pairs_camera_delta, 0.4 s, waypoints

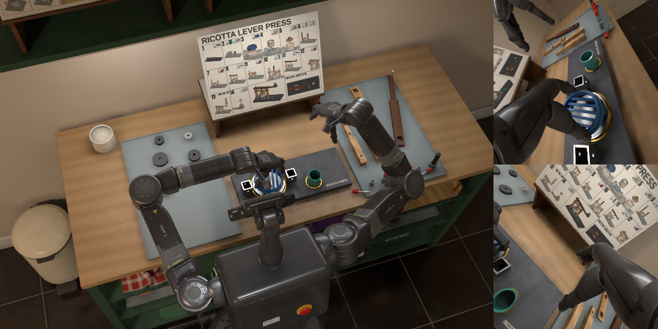R 259 -122 1856, -1 52 86, -57 -71 42, 96, tips 15 -12 123, 21 106 124, 4 106 125, -13 107 122, -28 104 102. L 76 44 1876, -1 51 86, -79 52 -32, 88, tips 15 5 125, 24 -98 126, 6 -99 126, -10 -43 56, -22 -42 51. Base. Camera 1708, 1 -51 -86

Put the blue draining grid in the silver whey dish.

R: position x=+0 y=+0 z=+0 thumb thumb_x=+0 thumb_y=+0 thumb_z=+0 index index_x=+0 index_y=+0 index_z=+0 middle middle_x=+0 middle_y=+0 middle_z=+0 ring ring_x=+0 ring_y=+0 ring_z=+0 little little_x=+0 little_y=+0 little_z=+0 | L: position x=+0 y=+6 z=+10 rotation rx=-0.8 ry=+0.1 rz=+0.0 grip=-14 thumb thumb_x=+0 thumb_y=-18 thumb_z=+3 index index_x=-1 index_y=+11 index_z=+2 middle middle_x=+0 middle_y=+9 middle_z=+0 ring ring_x=+0 ring_y=+0 ring_z=+0 little little_x=+1 little_y=+0 little_z=+0 | base forward=+0 left=+0 turn_left=+0.0
